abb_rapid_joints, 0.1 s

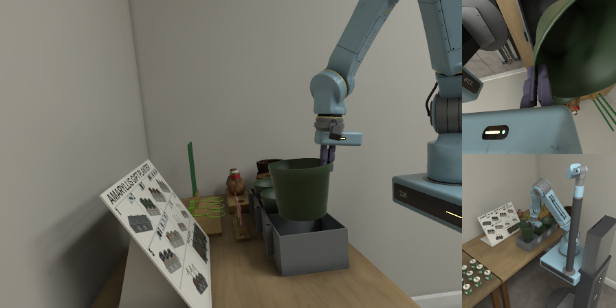R joints -47 28 -54 137 46 33 29, 421 21 225, 13 1 -99, 99 2 13, 3. Torso joints 582. Base. Camera 688 748 369, -5 -99 -12, -99 6 -9
MoveAbsJ [-47.0,28.3,-53.6,136.7,46.5,33.0,29.3], vmax, fine, tool0;
g_MoveTo 3.3;
Set_torso [581.8];
Set_base [0.0,0.0,0.0];

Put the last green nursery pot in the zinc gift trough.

MoveAbsJ [-43.8,29.1,-49.9,137.3,51.4,30.8,25.8], vmax, fine, tool0;
g_MoveTo 0.0;
